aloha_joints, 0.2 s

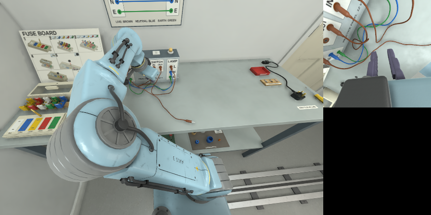R joints -92 40 -91 99 3 76 21, 477 203 992, 31 -29 -91, -69 -73 -1, 22. Torso joints 349. Camera 15 178 1330, 62 -5 -78, -9 -100 0
[-1.599, 0.706, -1.595, 1.726, 0.045, 1.333, 0.373, 0.30, 0.349]

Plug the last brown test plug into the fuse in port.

[-1.661, 0.754, -1.729, 1.857, 0.014, 1.384, 0.500, 0.30, 0.349]
